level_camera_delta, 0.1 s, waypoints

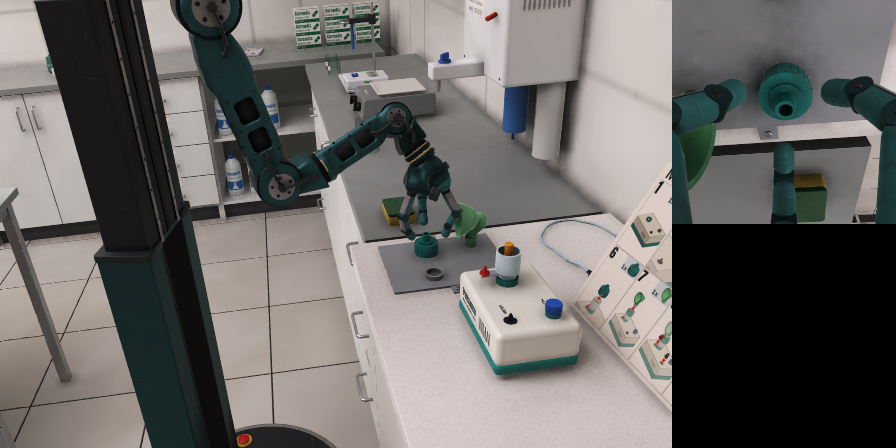R 150 615 1143, 0 100 0, -88 0 47, 63, tips 0 -40 152, 35 20 152, -34 20 152. Base. Camera 682, -3 46 89, 100 7 0

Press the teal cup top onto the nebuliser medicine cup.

R500500500500500500501t500500500i501500500m500500500 B501500500
